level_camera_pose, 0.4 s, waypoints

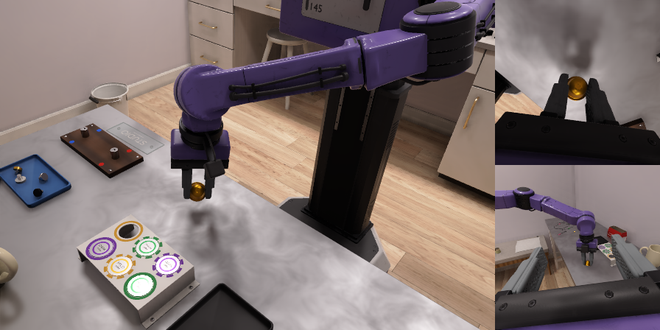R -176 184 849, 44 7 -90, -88 -15 -45, 94. L -78 471 546, -10 99 9, -99 -8 -14, 28. Camera 510, 2 60 80, 100 -3 0
R456546462544507410412485455094 L480618386490599509401492486028

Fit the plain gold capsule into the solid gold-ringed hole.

L486618382483589542404495473022
